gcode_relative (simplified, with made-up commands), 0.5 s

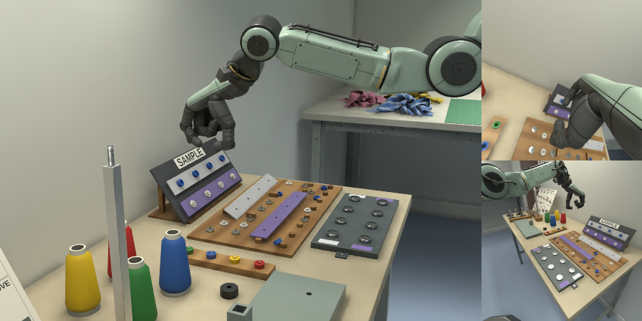R 818 137 993, 0 0 -100, 96 -27 0, 21, tips 22 27 129, 23 82 131, 8 52 90, -14 48 80. Camera 345 1061 1272, 38 -88 -28, -92 -39 -1

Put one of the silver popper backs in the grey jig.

G91 G1 X0.1 Y0.1 Z-47.1 A0.0 B0.0 C0.0 S18.6
M100 (thumb) -0.1 0.6 1.1
M100 (index) 0.1 3.1 0.7
M100 (middle) 0.0 1.0 1.0
